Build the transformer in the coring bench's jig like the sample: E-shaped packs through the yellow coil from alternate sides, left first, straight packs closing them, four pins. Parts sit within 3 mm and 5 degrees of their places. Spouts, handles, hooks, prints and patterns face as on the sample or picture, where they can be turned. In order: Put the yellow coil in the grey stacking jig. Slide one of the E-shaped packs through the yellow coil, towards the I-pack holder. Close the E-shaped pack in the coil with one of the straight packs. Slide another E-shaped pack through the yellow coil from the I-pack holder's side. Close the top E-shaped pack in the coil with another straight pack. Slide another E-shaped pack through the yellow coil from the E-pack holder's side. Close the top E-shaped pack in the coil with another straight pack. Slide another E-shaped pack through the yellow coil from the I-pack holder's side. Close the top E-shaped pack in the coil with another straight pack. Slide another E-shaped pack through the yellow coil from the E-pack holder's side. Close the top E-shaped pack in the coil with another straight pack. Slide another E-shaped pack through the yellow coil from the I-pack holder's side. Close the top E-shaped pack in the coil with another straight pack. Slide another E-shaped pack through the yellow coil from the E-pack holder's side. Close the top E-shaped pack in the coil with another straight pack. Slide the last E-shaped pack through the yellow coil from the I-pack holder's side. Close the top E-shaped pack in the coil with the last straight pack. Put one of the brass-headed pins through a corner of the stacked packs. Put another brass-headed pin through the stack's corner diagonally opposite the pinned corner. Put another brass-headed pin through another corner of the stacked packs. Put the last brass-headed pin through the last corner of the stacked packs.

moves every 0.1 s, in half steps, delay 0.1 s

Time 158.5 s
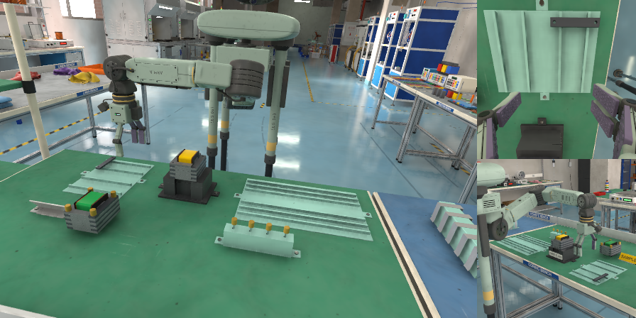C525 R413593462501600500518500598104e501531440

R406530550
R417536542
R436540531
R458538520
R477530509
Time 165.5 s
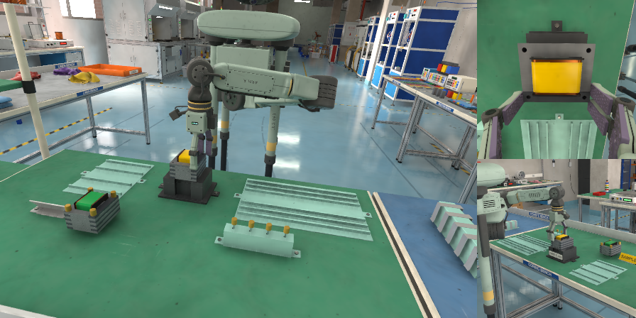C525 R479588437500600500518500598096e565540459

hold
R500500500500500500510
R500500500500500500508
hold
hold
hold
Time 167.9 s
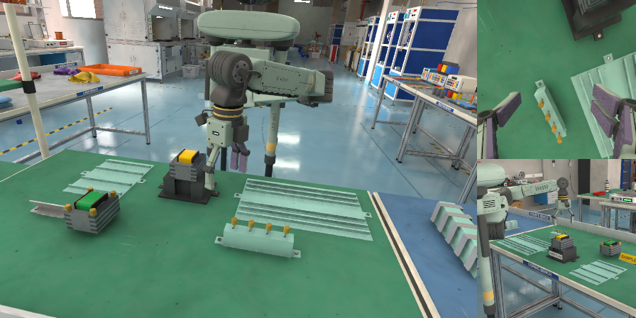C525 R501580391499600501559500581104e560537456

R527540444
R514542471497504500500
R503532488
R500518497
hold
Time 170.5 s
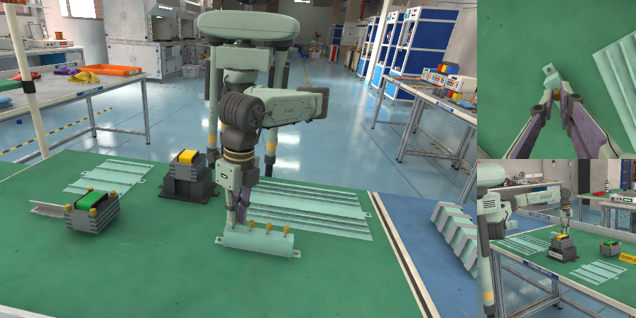C525 R506597380500600500565500576011e559545453

R500500500500500500497
R500500500500500500497
R500500500500500500497
R500500500500500500497
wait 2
R500486500
R500470500
R500442500
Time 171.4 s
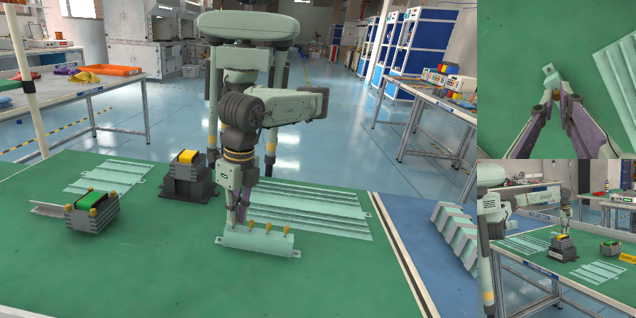C525 R506595380500600500565500576010e559544453

R500422503500502500500
R490406514500510500500
R479406532500522500500
R463428558500530500500
R450450578500534500500
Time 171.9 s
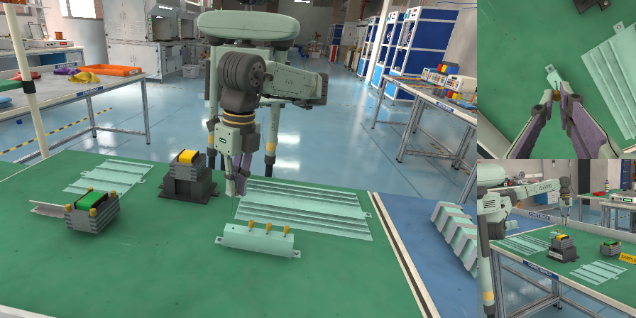C525 R503574385500600500572501569010e557534455

R445470588502536499500
R443476592502536499500
R441480593500536500500
R441480593501536502500
R441486593503536500500
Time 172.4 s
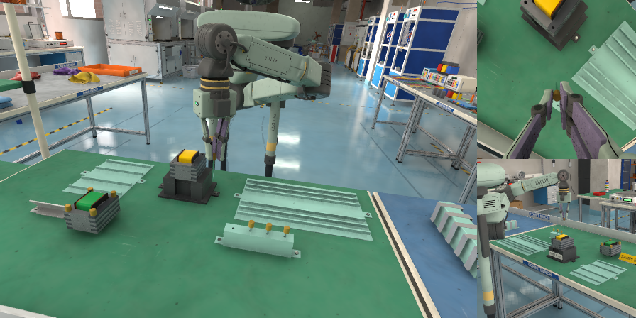C525 R488566408500600499591500542010e560530459

R443492589503532500500
R452504574503520500500
R465512554503510500500
R479516530
R491516511
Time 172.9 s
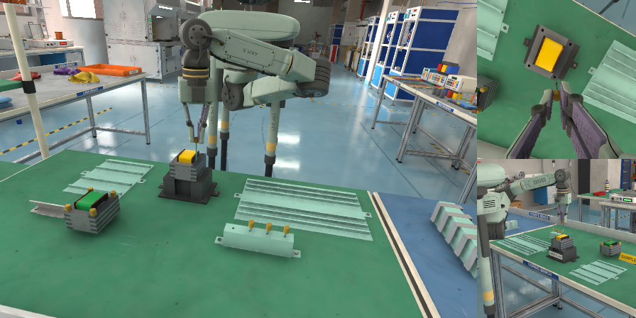C525 R477567427500600500597500524010e558529458

hold
R500506500
hold
hold
hold
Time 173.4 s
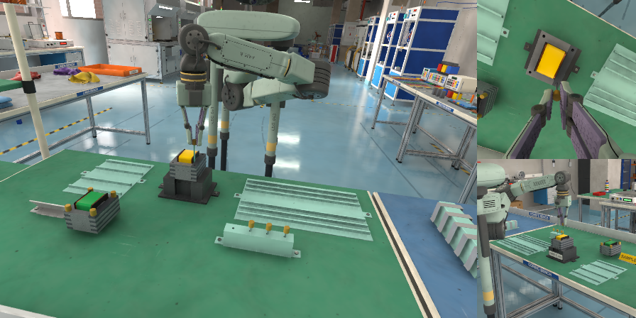C525 R476568428500600500597500524010e558530457

R502502499499500498500
R500504497496500498500
R499508496496500498500
R500510497
R502512499499500498500
R502512499
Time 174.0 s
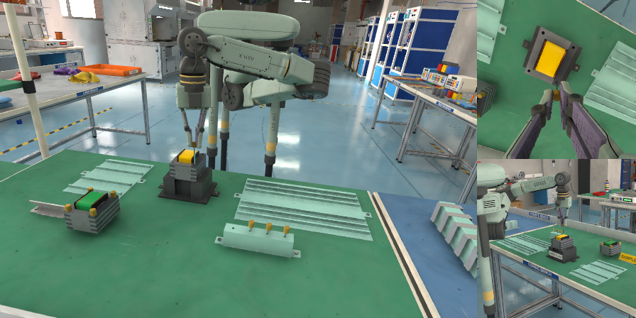C525 R476570427502600498597499524010e558530457

R500512500
R500512500
R500512500
R499510498
R499512498
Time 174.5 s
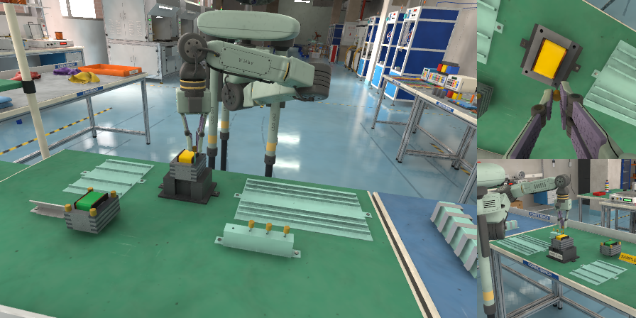C525 R476573427502600498597499524010e559532457

R500512500
R500512500
R500510500
R500510500
R500512500
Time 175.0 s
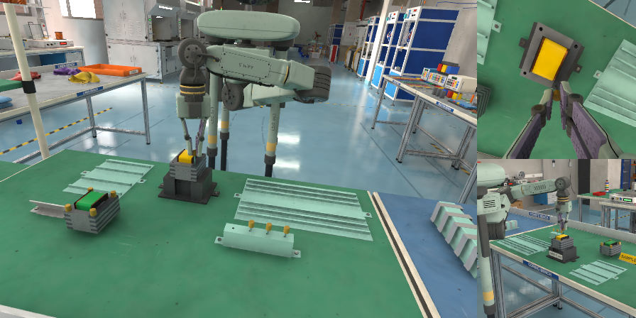C525 R476576427502600498597499524010e559533457

R500512500
R500512500
R500512500
R500512500
R500512500
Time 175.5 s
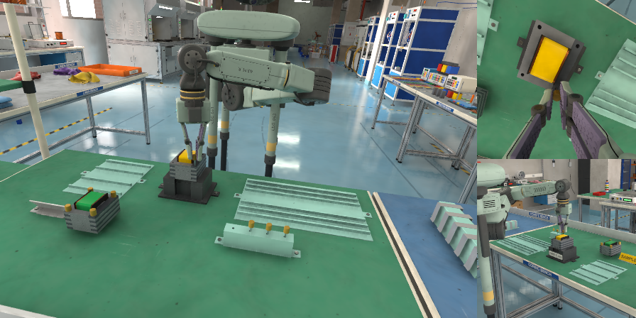C525 R476580427502600498597499524010e560535456

R500510500
R500510500
R500512500
R500512500
R500510500
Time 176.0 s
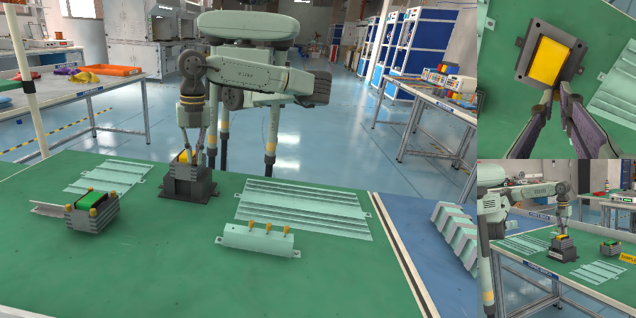C525 R476583427502600498597499524010e560536456

R500508500
hold
hold
R500500500500500500511
hold
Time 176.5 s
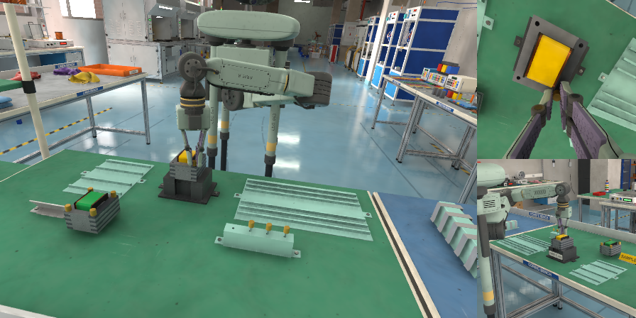C525 R476584427502600498597499524010e560537456

hold
hold
hold
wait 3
R500488500
R500474500
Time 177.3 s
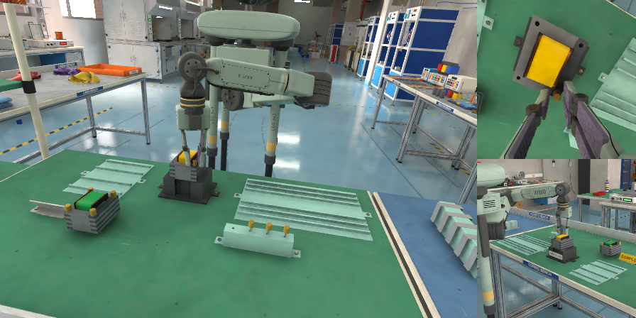C525 R476584427502600498597499524022e560536456

R504460495
R512456486500498500500
R529470465500490500500
R548488444500482500500
R561500427501474502500
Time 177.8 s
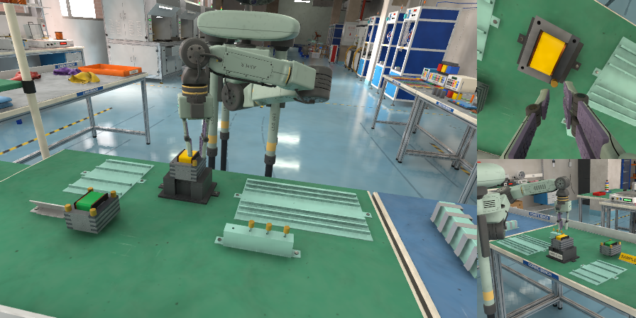C525 R480575422502600498596499528022e561534458

R567504418501468502500
R569506414500464500500
R572508414500462500500
R572512414500462500500
R570514416498464501500
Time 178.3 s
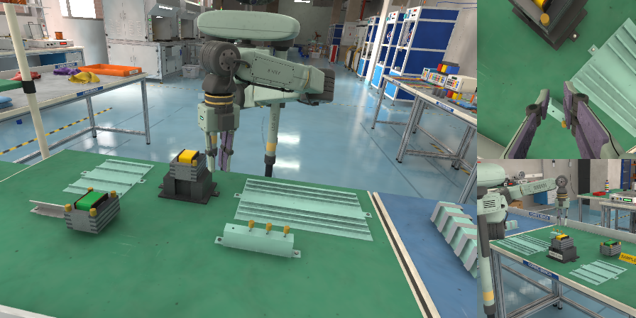C525 R498576401501600500583499555022e563535459

R569518414498464501500
R567520418498466501500
R554534434500476500500
R536546454499488498500
R519544474
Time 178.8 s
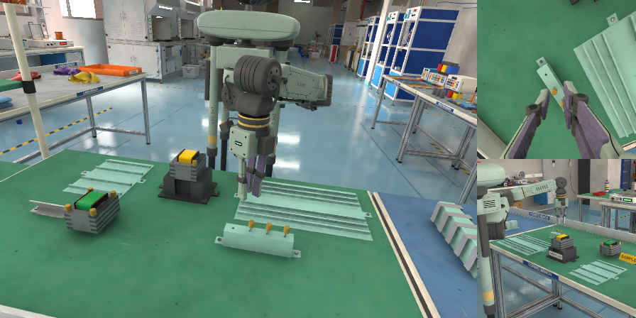C525 R515584380500600501565499576022e561540456

R507532490
R500518497
R500510500
hold
hold
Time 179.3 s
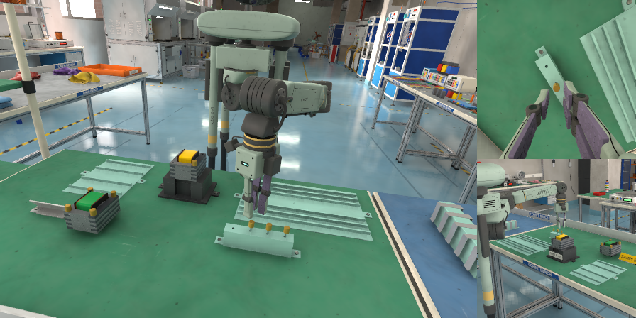C525 R516589379500600500565500576022e561542455

hold
R500508500
R500518500
R500530500
R498534501
R498528501
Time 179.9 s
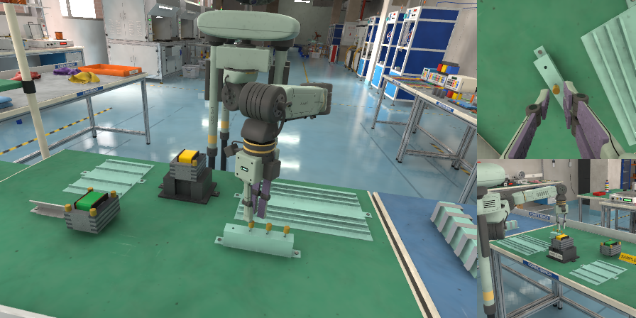C525 R516593379500600500565500576022e562545455

R500518500
hold
R500504500
hold
hold
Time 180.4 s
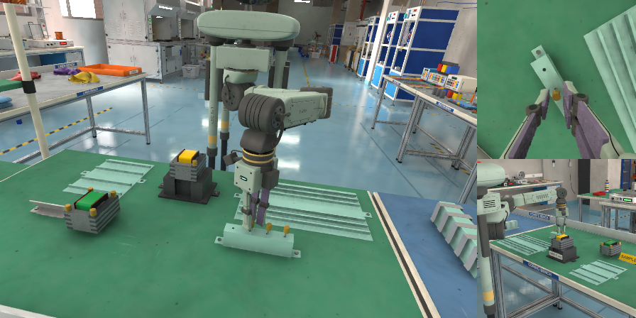C525 R516597379500600500565500576022e562546455

hold
R500500500500500500487
hold
hold
hold
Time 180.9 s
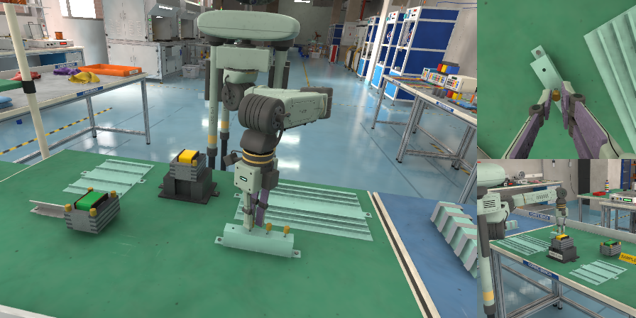C525 R516597379500600500565500576011e562546455

R500498500500500500496
hold
hold
hold
R500488500
R500470500
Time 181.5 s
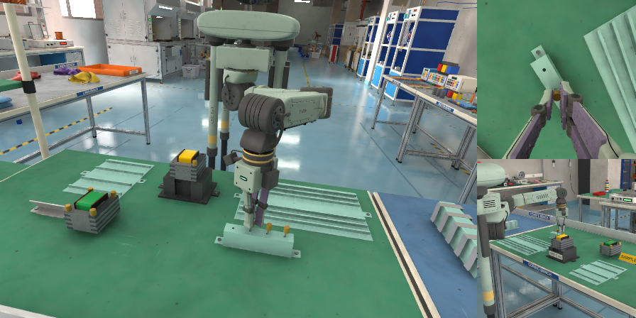C525 R516597379500600500565500576010e562545455

R500440500
R498416501
R493400507
R483402522
R465424547500498500500
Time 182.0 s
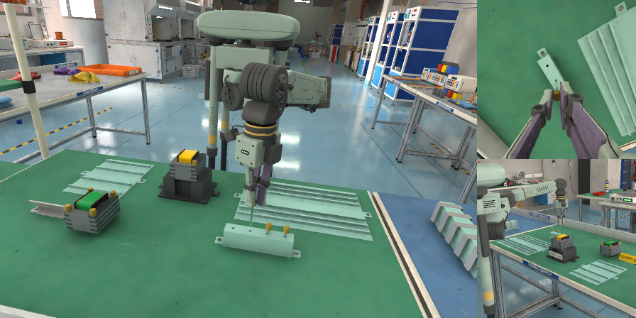C525 R515577380500600500565500576010e559535456

R448448572
R438472586
R433482592501498502500
R430486594
R430488592503498500500
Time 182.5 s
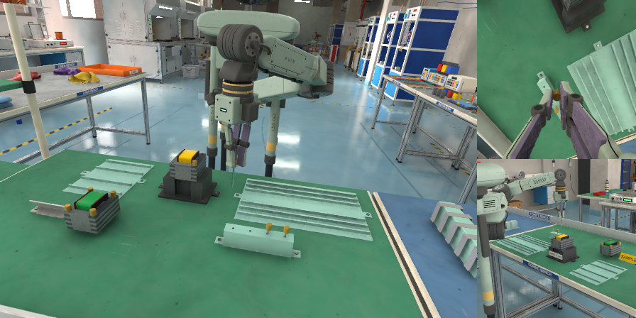C525 R500566400500600499563501577010e563529462

R430488592503498500500
R430486594
R431486596
R430488594501498502500
R430490594
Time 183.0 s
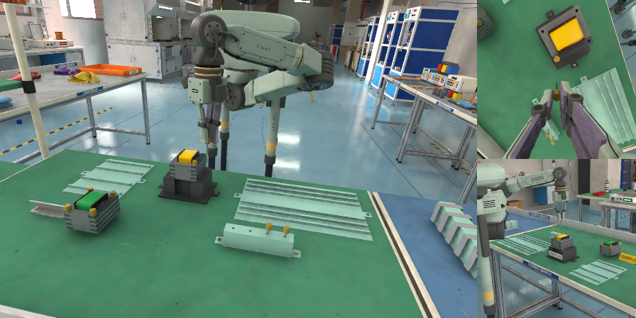C525 R483563424501600499563500578010e561523463

R430492594503498500500
R433496589503498500500
R436504582e466500473
R454520563e474518470
R472534537e487522478
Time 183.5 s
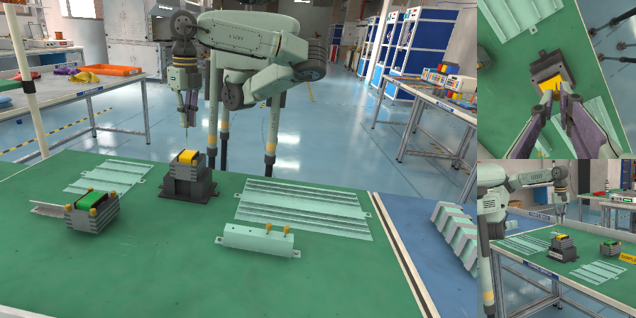C525 R466562447501600499561500579010e553519459

R487534516
R496522505
R498512501
R500506500
hold
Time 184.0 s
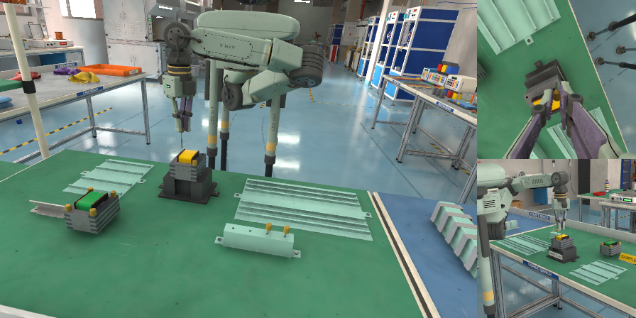C525 R463568450500600500561500579010e552522457

hold
hold
R502502499
R502506496499500496500
R502508496
R502510499
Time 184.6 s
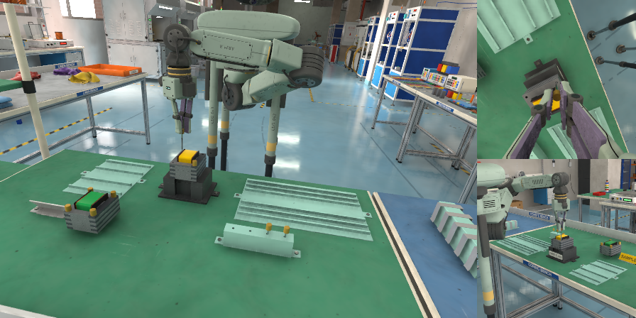C525 R464569449502600500561499579010e552522457

R502512499
R502512499
R500512500
R500512500
R500512500
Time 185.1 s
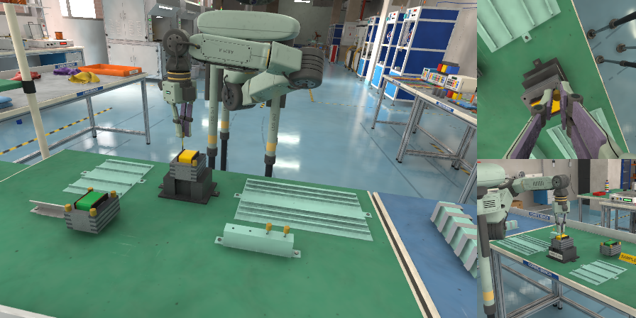C525 R464572449502600500561499579010e552523456

R500510500
R500510500
R500512500
R500512500
R500512500
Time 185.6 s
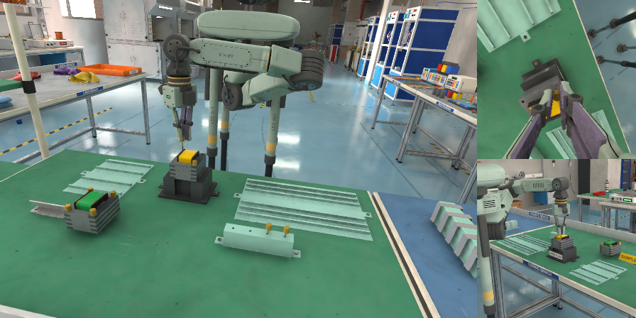C525 R464575449502600500561499579010e552524456

R500510500
R500512500
R500512500
R500512500
R500510500
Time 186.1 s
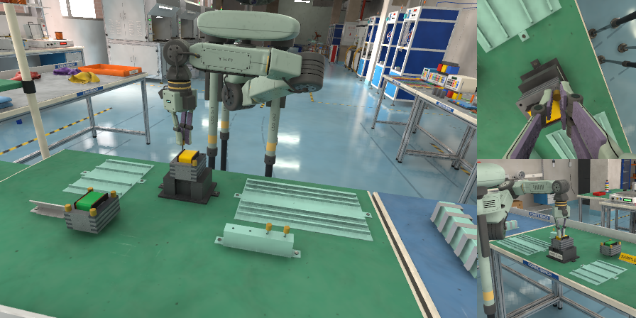C525 R464578449502600500561499579010e553525455

R500512500
R500512500
R500512500
R500510500
R500512500
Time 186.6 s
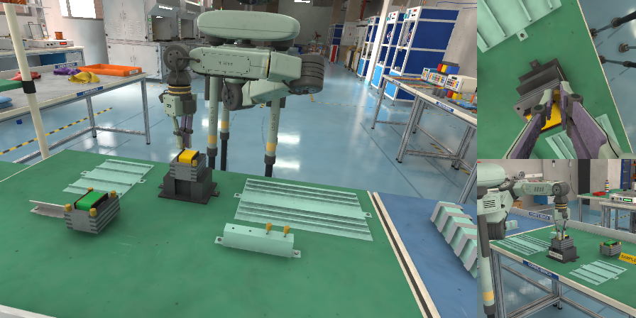C525 R464581449502600500561499579010e553527455

R500512500
R500510500
R500506500
R500504500
hold
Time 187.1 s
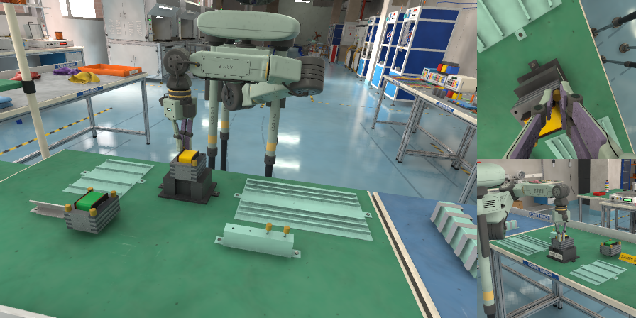C525 R464584449502600500561499579010e553528455

hold
R500500500500500500511
hold
hold
hold
hold
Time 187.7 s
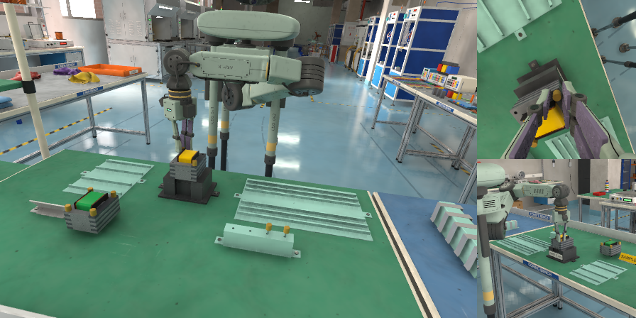C525 R464584449502600500561499579022e553528455

hold
R500488500
R500474500
R504460495
R512458486
R527470466500496500500
